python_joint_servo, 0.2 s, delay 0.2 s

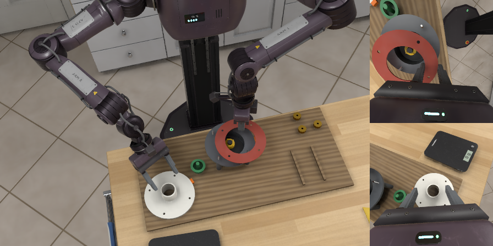R joints 70 68 -79 109 -47 -13 -89, 564 -226 119, 52 31 -80, 51 -86 0, 72. L joints 108 22 -113 109 -70 11 -112, 418 54 120, -1 0 -100, -95 30 1, 32. Torso joints 832. Base. Camera 1159 -161 1366, -53 2 -85, 17 98 -8
right.servo_j([1.214, 1.180, -1.378, 1.896, -0.822, -0.233, -1.550])
right.gripper.move(0.072)
left.servo_j([1.879, 0.380, -1.964, 1.903, -1.221, 0.184, -1.951])
left.gripper.move(0.032)
torso.move(0.832)
base.move(0.000, 0.000, 0.000)

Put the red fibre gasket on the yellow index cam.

right.servo_j([1.147, 1.145, -1.413, 1.815, -0.719, -0.241, -1.621])
left.servo_j([1.872, 0.362, -1.957, 1.902, -1.218, 0.180, -1.936])
left.gripper.move(0.022)
